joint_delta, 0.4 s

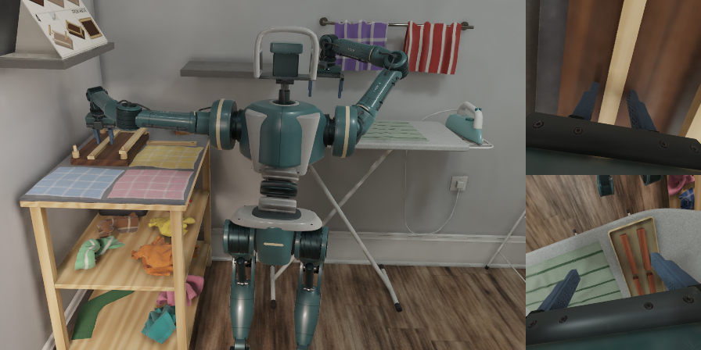R joints 144 34 -111 97 -46 97 -123, 389 -150 251, 0 0 -100, 0 100 0, 110. L joints 72 108 -72 66 -78 83 -36, 234 747 43, 22 3 -98, 10 -100 -1, 44. Torso joints 243. Base. Camera -1487 -74 660, 92 8 -39, 10 -99 3

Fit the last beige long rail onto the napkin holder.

L500500500500500500500467 B500500500
